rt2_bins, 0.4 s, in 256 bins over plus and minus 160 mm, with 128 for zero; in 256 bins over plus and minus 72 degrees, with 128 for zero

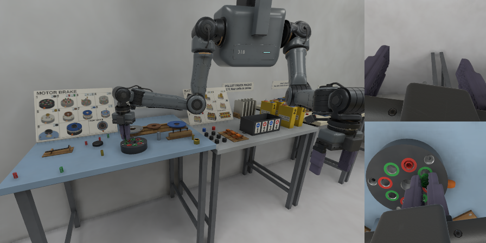R 91 -641 910, 0 0 -100, -23 -97 0, 11. L 534 25 944, 0 0 -100, 0 -100 0, 94. Base. Camera 906 -497 1238, -94 16 -31, 17 99 0

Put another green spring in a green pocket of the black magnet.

0 129 128 122 128 128 128 238 128 128 128 128 128 128 0 128 128 128
